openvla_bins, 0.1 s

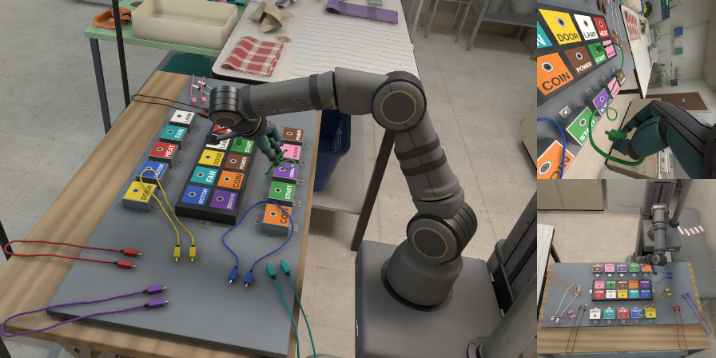R 21 -48 1023, 41 80 44, 32 -58 75, 2, tips 13 30 104, 13 50 105, 5 38 52. Base. Camera 780, 9 -77 -63

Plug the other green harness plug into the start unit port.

129 127 132 127 125 106 0 128 128 128 128 128 128 128 128 128 128 128 128
